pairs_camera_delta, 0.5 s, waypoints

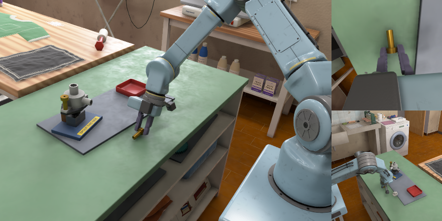R -64 61 986, -29 94 17, -84 -34 42, 21. Base. Camera 586, 9 -85 -52

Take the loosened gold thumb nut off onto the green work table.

position x=+3 y=-31 z=-19 rotation rx=+5.3 ry=+2.2 rz=-2.7 grip=-21 | base forward=+0 left=+0 turn_left=+0.0
